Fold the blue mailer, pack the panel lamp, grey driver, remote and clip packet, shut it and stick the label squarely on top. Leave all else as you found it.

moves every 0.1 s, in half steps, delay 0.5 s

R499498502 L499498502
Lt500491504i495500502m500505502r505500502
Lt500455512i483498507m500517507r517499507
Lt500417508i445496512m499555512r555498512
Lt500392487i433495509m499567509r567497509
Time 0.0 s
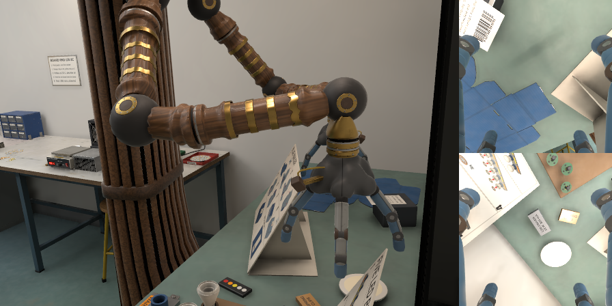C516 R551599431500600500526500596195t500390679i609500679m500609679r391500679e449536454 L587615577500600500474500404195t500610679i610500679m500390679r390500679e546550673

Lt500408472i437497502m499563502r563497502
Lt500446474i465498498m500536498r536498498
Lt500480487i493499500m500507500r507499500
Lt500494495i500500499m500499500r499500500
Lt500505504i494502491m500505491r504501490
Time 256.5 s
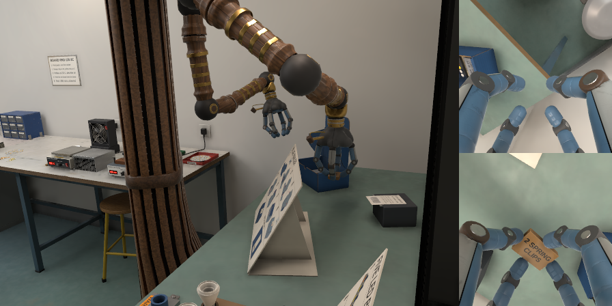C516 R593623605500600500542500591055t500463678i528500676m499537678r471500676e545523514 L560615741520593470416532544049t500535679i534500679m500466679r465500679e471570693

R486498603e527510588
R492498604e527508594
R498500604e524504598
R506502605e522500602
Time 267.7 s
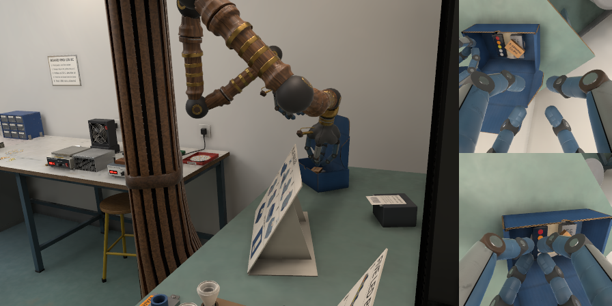C516 R589625648492596528549479584014t500484678i517500678m500517678r483500678e544539536 L573583699533594494419531549049t500535679i534500679m500466679r465500679e462570704

R499500492504500500500t500504498i495500497m500495497r505500497 L516494495502500502500
R499500490506500500500t500499501i502500501m500501501r499500501 L517492493
R499500490i503500502 L521490494504498500500
R499500490504500502500 L520490496e527492456
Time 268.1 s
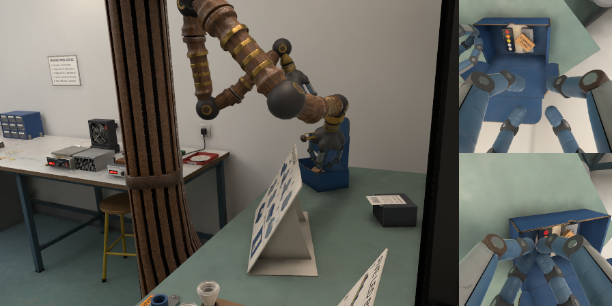C516 R589626641489591540550471581011t500485678i515500678m500515678r485500678e537541530 L580576688531595501417526550049t500535679i534500679m500466679r465500679e473570694

R499500492504500502500t500499500 L524492496502498502500e531488436
R500508494504500500500 L547492488504500504500e557476412
R500516496 L571488483506498506500e581464408
R502520496502500500500 L588490481e586458420
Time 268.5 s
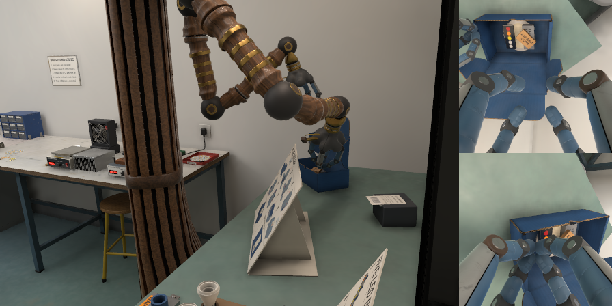C516 R589626639488590543550468580006t500487677i513500677m500513677r487500677e535542528 L584575686529596502417525550049t500535679i534500679m500466679r465500679e479569688

R504520498 L592498477504498502500e580456428
R504520498502500500500e507500509 L572518479e550468454
R502518498 L543538483e517488483
R502518498502500500500 L519548493
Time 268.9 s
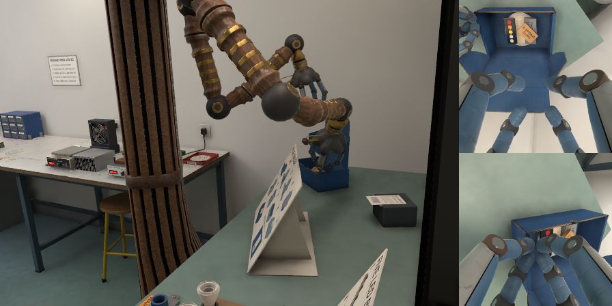C516 R589627637487588545551466579011t500484679i515500679m500515679r484500679e533542527 L591573685528596504416522550049t500535679i534500679m500466679r465500679e487567676

R502520500 L506548498
R502522500500500500500m499500500 L502534502
hold
R500520502i497498500m497499500
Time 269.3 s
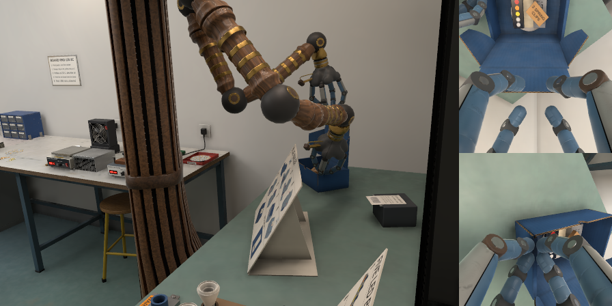C516 R591632636487587547551465579012t500484679i515500679m500515679r484500679e533543528 L610574679524597507415517549049t500535679i534500679m500466679r465500679e503558661

Rm496499500
Ri496497499m495498500
Ri495497499
Rm494498500
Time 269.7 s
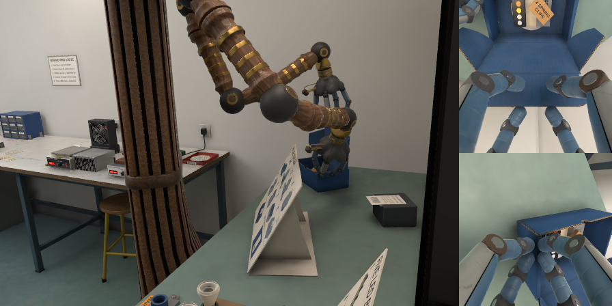C516 R591633636486586549551464578013t500484679i518501679m502517679r484500679e533543529 L612584678525597507415518549049t500535679i534500679m500466679r465500679e501559663

Ri494497498m493498499 L500498504
hold
Ri493497498m492498499 L500498502
R498520502i493496498
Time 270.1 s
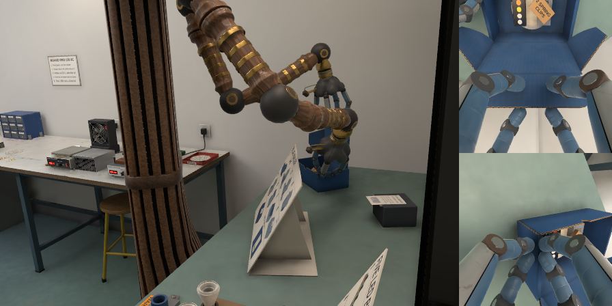C516 R592633636485586550551464578013t500484679i519502679m503517679r484500679e533543529 L613584678525597507415518549049t500535679i534500679m500466679r465500679e501559663

Rm492498499
Ri493496498m492498499 Lt500496500i495500500m500505500r505500500
Rm491498499 Lt500495500
Ri493496498 L502500504t500495500i494500500m500506500r506500500
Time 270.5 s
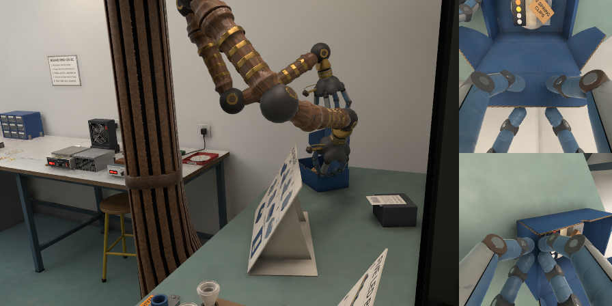C516 R592633636485586550551464578012t500484679i518501679m502516679r484500679e533543529 L613584678525597507415518549049t500535679i534500679m500466679r465500679e501559663

Lt500495500i494500500m500506500r506500500
L492502499500500496500t500495500i494500500m500506500r506500500
L468506494505500484500t500495500i494500500m500506500r506500500
Ri493496498 L451508488508500477500t500495500i494500500m500506500r506500500
Rm491498500 L447510490508500473500t500495500i494500499m500506499r506500499
L455514490508502471500t500495500i494500499m500506499r507500499
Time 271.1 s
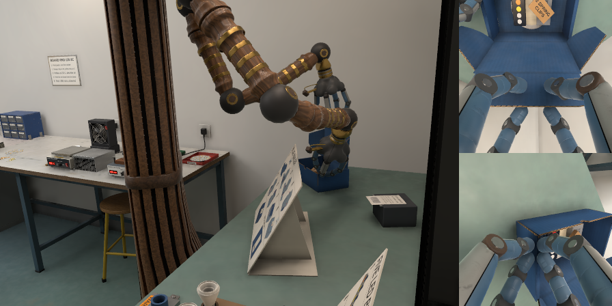C516 R591633636485585550551464578012t500484679i516501679m501516679r484500679e533544529 L613584678525597507415518549040t500530679i530500679m500470679r470500679e501559663

L463516491508502471500t500495500i494500499m500506499r506500499
Ri494496498 L469516492506500470500t500495500i495500500m500501500r505500500
L472518494506500470500t500495500i495500500m500499500r499500500
L470522494508502471500t500495500i495500500e449494616
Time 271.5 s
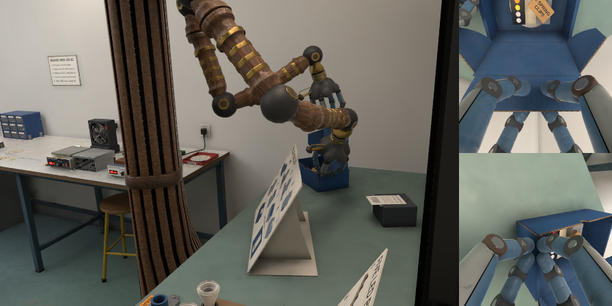C516 R591633636485585550551464578012t500484679i516501679m501516679r484500679e533544529 L607585677534593511417525549028t500524679i523500679m500477680r476500680e490565670

Ri494496497m492500499 L470522494508502469500t500495500i495500500e457486611
L472524494509500467500t500495500i495500500m501500500e464484598
L474528494509500467500t500494500i494500500e470482578
Rm492500500 L478530494510500469500t500494499i494500499e477484562
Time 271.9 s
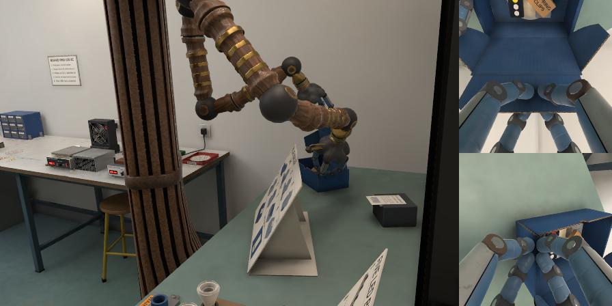C516 R591633636485586550551463578011t500484679i515500679m500515679r484500679e533543529 L600587675552584516423538552017t500519679i517500679m499482679r482500679e471570695

L482530495510500469500t500497498i495501497m502505498r505502498e482486547
L488532497511500467500t500497497i494501496m502507497r507502497
Rm493500501 L490534499509500467500i495502496
L492536499508500469500r507503497
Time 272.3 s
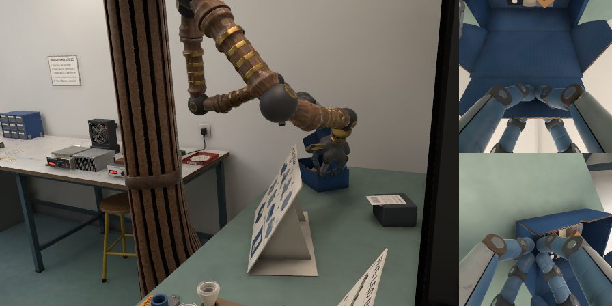C516 R591633636485586550551463578011t500484679i516500679m500515678r484500679e533543529 L594591673573565521436553555014t500512679i512500680m498479680r479498680e461568718

L494538500510500469500
L496540500510500469500i496502497m503506497
L500542502510500469500
Rm493501501 L508544505511500467500t500498499
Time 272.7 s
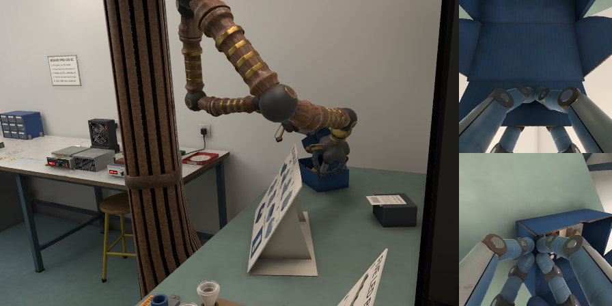C516 R591633636485586550551464578011t500484679i516500679m500515678r484500679e533543529 L591596672586543526451564559012t500510679i510498680m497479680r479497680e457565729

L510526503t500499499i496502498
Ri494497498 L508488503499498508500
L508460505492498529500t500497498i493501497m503506498r507502497
Rm492502501 L508452505489500537500t500492495i487501492m502512494r513502493e486494521
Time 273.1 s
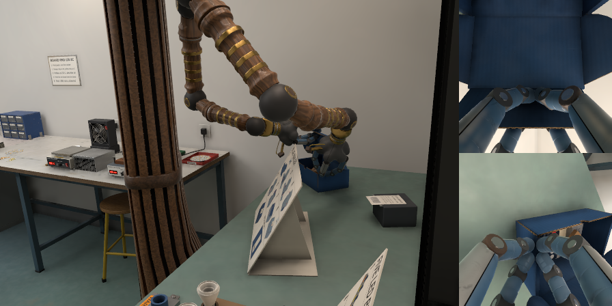C516 R591633636486586550551463578011t500484679i516500679m500515679r484500679e533543529 L590602672594519527468570564009t500510679i510498679m497481679r480497679e457565729

L510452505489500537500t500490494i484501490m502514492r514501492e493498510
L518454505489500535500t500489493i482502489m501515491r515501491e499502492
Ri494497497 L516462505492500527500i481501489
L506480500t500489494r514502492
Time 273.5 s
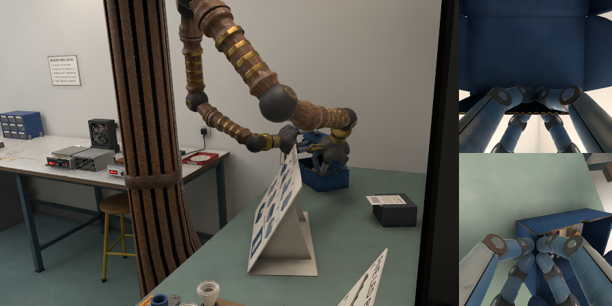C516 R591633636485586550551463578011t500484679i516500679m500515679r484500679e533543529 L591605672596506528476570567009t500510679i510498679m498482678r481498679e458566726

L500492500m503514492
Ri496497499
hold
R500500502500500500500i497498499 L498500502500500500500m503514491
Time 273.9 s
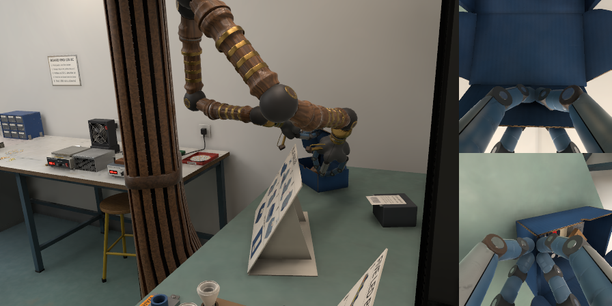C516 R591633636485586550551464578012t500484679i515500679m500516679r484500679e533543529 L593596673590535526457566561005t500509678i510499679m498484677r485498677e456565728

Ri497498500
R498502502i500499500 L498498500
Ri503501501 Lm504514492
Ri504502501
